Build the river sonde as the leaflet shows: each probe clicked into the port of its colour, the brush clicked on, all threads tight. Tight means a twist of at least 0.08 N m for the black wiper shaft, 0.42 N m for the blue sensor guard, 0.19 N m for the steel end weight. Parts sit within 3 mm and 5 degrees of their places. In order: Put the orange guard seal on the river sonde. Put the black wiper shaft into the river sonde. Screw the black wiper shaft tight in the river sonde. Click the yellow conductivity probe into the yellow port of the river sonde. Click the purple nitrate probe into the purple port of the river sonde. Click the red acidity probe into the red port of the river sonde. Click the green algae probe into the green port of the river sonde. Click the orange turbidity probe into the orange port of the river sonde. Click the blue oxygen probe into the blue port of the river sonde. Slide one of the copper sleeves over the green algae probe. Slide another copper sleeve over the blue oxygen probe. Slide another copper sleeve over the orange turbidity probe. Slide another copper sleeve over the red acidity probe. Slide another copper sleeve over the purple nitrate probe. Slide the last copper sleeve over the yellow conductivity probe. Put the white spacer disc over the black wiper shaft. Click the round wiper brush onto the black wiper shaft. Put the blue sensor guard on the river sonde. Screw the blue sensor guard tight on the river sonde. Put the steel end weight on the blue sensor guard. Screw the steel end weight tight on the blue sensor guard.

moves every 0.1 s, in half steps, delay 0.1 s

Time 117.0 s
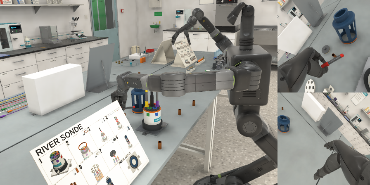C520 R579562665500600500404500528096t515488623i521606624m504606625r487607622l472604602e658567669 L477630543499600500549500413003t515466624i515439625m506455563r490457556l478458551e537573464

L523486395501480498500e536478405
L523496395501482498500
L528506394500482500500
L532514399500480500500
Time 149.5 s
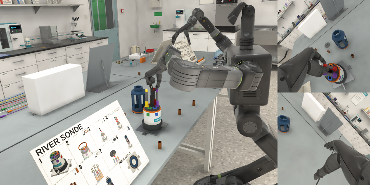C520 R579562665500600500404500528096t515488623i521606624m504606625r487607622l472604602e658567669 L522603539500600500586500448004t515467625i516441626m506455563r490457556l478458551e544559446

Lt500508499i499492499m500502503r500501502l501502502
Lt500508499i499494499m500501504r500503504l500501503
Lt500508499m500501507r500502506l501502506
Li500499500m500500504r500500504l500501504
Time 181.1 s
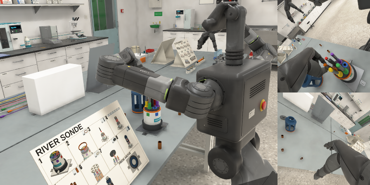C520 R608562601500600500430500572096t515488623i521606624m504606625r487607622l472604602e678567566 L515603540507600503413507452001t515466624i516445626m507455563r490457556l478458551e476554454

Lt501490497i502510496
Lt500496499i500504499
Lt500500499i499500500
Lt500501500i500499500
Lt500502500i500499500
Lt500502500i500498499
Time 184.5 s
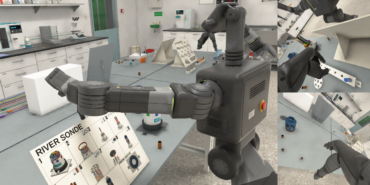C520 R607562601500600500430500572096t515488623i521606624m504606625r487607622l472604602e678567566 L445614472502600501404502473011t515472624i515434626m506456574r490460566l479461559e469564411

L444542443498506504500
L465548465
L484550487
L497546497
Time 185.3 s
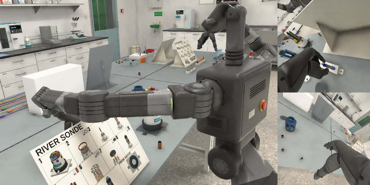C520 R607562601500600500430500572096t515488623i521606624m504606625r487607622l472604602e679567566 L435630462500600500403500476011t515472624i515434626m506456574r490460566l479461559e468572413

hold
L499498497t500495500i501506500
hold
L500498496t500495500i501506500
Lt500496500i500506500
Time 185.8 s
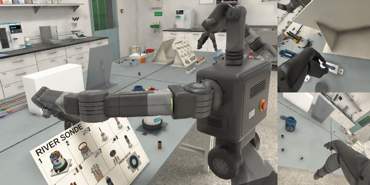C520 R607562601500600500430500572096t515488623i521606624m504606625r487607622l472604602e679567566 L435630462500600500403500476005t515468624i516439626m506456574r490460566l479461559e468572413

L501498498t500496500i500506500
Lt500499500i500503500
Lt500495498i501505498m500500499r500500499
Lt501492497i502507497m500500497r500500497l500500498
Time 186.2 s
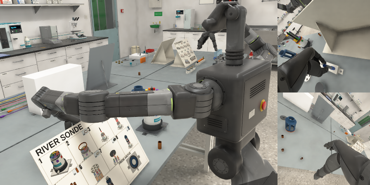C520 R608562601500600500430500572096t515488623i521606624m504606625r487607622l472604602e679567566 L435630462500600500403500476002t515467625i516442626m506456574r490460566l479461559e468572413

Li501507497l501500497
L500496500t501491498i501508498m500500497r500500497
L501484498m500500497r500500497l501499497
L501470498m500500497r500500497
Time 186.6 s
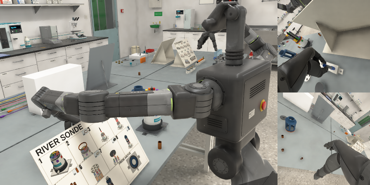C520 R607562601500600500430500572096t515488623i521606624m504606625r487607622l472604602e679567566 L434630462500600500403500476001t515465624i516443626m506456571r490460563l479461556e468572413

L501462498i501509497m500500497r500500497l500500498e501480498
L500464500m500500497r500500497l500500498
L502476501
Lt501492498m500500497r500499498l500499499
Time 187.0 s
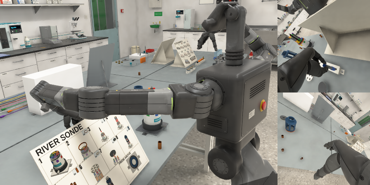C520 R608562601500600500430500572096t515488623i521606624m504606625r487607622l472604602e679567566 L434623462500600500403500476001t515465625i516443626m506456567r490460559l479461553e468569413

L501496498
hold
Lr499499499l500499499
hold
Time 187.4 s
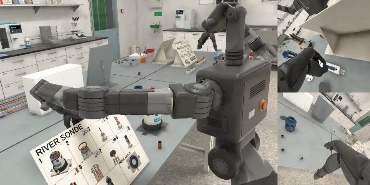C520 R607562601500600500430500572096t515488623i521606624m504606625r487607622l472604602e679567566 L435623462500600500403500476001t515466625i516443626m506456565r490459558l479460553e468568413

L502498501
L511494505
L524488515500498500500
L544476525500496500500
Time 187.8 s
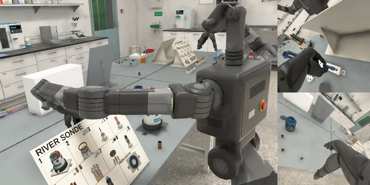C520 R607562601500600500430500572096t515488623i521606624m504606625r487607622l472604602e679567566 L436622463500600500403500476001t515466625i516443626m506456565r490458557l478459552e468568412

L561468537500494500500
L576462545500494500500e506480476
L585458551500494500500
L588456553501492498500
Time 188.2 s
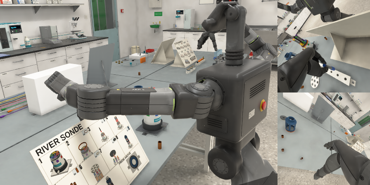C520 R607562601500600500430500572096t515488623i521606624m504606625r487607622l472604602e679567566 L449616471500600500404499472001t515466625i516443626m506456565r490458557l478459552e469566408

L589456555501492498500
Re501500498 L589456555501492498500e503480503
L589456555501494498500e502476512
L588456555501494498500e501476518
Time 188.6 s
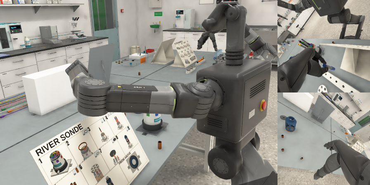C520 R608562601500600500430500572096t515488623i521606624m504606625r487607622l472604602e679567566 L467607482500600499406499467001t515466625i516443626m506456565r490458557l478459552e470562407

L588456555503492499500e501474524
L589456555502492501500
L590456554500492500500
L588456553501494498500
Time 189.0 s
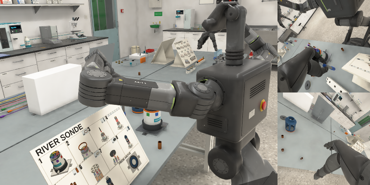C520 R608562601500600500430500572096t515488623i521606624m504606625r487607622l472604602e679567566 L486598494499600500407499462001t515466625i516443626m506456565r490458557l478459552e470557411

L588456555501494498500e505468545
L588456555503494499500e509460550
L588458555503492499500e511462555
L582464557500492500500e515464563
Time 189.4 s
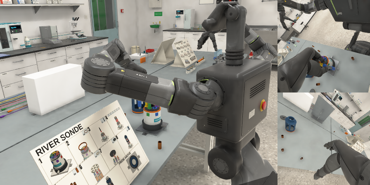C520 R608562601500600500430500572096t515488623i521606624m504606625r487607622l472604602e679567566 L504590506500600500409500458001t515466625i516443626m506456565r490458557l478459552e471550421

L578472561500492500500e518466571
L562494563501494498500e517478568
L542518564503494499500e513494562
L525540554e508508553
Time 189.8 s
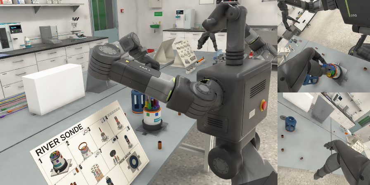C520 R608562601500600500430500572096t515488623i521606624m504606625r487607622l472604602e679567565 L519586519500600499411500454001t515466625i516443626m506456565r490458557l478459552e475543435

L514552543503496499500e505514544
L507552525e501518529
L501542507
L501520498
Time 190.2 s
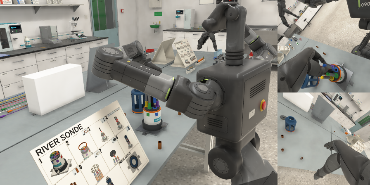C520 R608562601500600500430500572096t515488623i521606624m504606625r487607622l472604602e679567566 L522596527500600500412500452001t515466625i516443626m506456565r490458557l478459552e476546444

L500508496
hold
hold
hold
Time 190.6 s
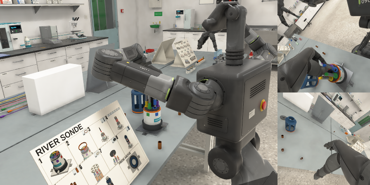C520 R608562601500600500430500572096t515488623i521606624m504606625r487607622l472604602e679567566 L522599527500600500412500452001t515466625i516443626m506456565r490458557l478459552e475547445

hold
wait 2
L497498497
hold
hold
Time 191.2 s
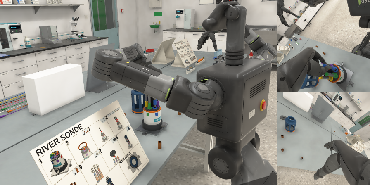C520 R608562601500600500430500572096t515488623i521606624m504606625r487607622l472604602e679567566 L522599527500600500412500452001t515466625i516443626m506456565r490458557l478459552e475547444

hold
L500504496
L500510496
L500514496
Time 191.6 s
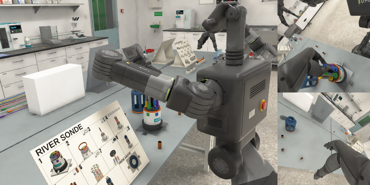C520 R608562601500600500430500572096t515488623i521606624m504606625r487607622l472604602e679567566 L522599527500600500412500452001t515466625i516443626m506456565r490458557l478459552e475547444

L499512497
L499508497
hold
L499502497497500501500
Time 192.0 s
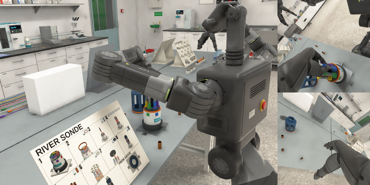C520 R608562601500600500430500572096t515488623i521606624m504606625r487607622l472604602e679567566 L522601527500600501412501452001t515466625i516443626m506456565r490458557l478459552e475549444

hold
L499502497500500500500
hold
hold
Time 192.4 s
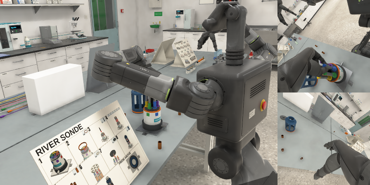C520 R608562601500600500430500572096t515488623i521606624m504606625r487607622l472604602e679567566 L522601527500600500413500451001t515466625i516443626m506456565r490458557l478459552e475548445

L501506498t501489496i501509497
L502512501t502482494i503516494l500500501
L500518500t503476490i504522490r500499500l501500500
L498518499m500499499r500499499l500500499
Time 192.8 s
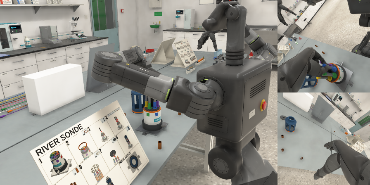C520 R608562601500600500430500572096t515488623i521606624m504606625r487607622l472604602e679567566 L522602527500600500413500451000t515465624i516443626m506456565r490458557l478459552e475549445

L497520497i504523490m500499498
L497522497t503478491l500499499
hold
hold
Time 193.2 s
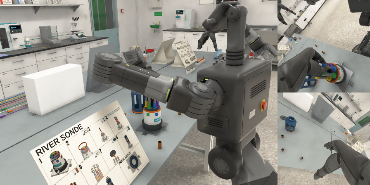C520 R608562601500600500430500572096t515488623i521606624m504606625r487607622l472604602e679567566 L522604527500600501413501451000t514464624i516443626m506455563r490457556l478458551e474550445

L499504497
L499496497
L499496497
L499496497
L499496497
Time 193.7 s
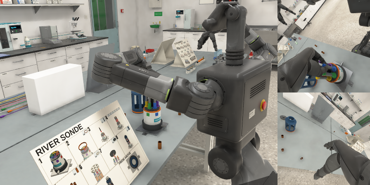C520 R608562601500600500430500572096t515488623i521606624m504606625r487607622l472604602e679567566 L522603527500600500413500452000t514464624i516443626m506455563r490457556l478458551e474550445

hold
Lt503483494i503518493
Lt501494498i501506498
Lt500501500i500499500
Lt500501500i500499500
L499498497t500501500i500498500
Lt500502500
Lt500505499i499494499m500500502r500501501l500501501
Lt501508500i499493499m500499504r500502504l500500503
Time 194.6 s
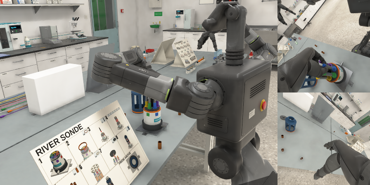C520 R608562601500600500430500572096t515488623i521606624m504606625r487607622l472604602e679567566 L522603527500600500413500452004t514467624i516440626m506455563r490457556l478458551e474550445

Lm500500505r500501504l500501504
Lt501505501i500498500m500502507r500502504l501502506
L499496497t500502500r500501505
L499476497t500499500m500501504r500501505l500500502e506482501
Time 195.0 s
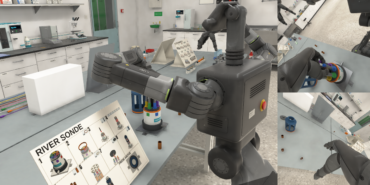C520 R608562601500600500430500572096t515488623i521606624m504606625r487607622l472604602e679567566 L522603527500600500413500452014t515474624i515434625m507456570r490460561l478460556e474550445

L499454497r500499503l500500502
L496436500t500498500m500500502r500500502
L487434501500496500500t500498500m500500502r500500501l501501502
L465452507500484500500
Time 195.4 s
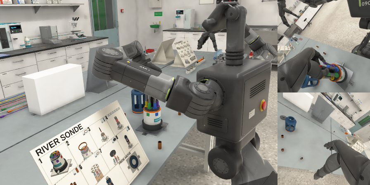C520 R608562601500600500430500572096t515488623i521606624m504606625r487607622l472604602e679567566 L521594527500600500413500451012t515473624i515434625m507457573r490460566l478460559e476546445

L441478512500470500500e500484478
L424496515500460500500
L421502517500460500500
L421508517500460500500
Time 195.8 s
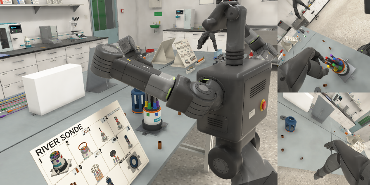C520 R608562601500600500430500572096t515488623i521606624m504606625r487607622l472604602e679567566 L509590530500600500425500433011t515472624i515434625m507457574r490460566l479461560e476543441

L423514517500460500500e497500486
L424520515500460500500e498498488
L428524515501462503500e499498491
L428532515501460503500e498502495
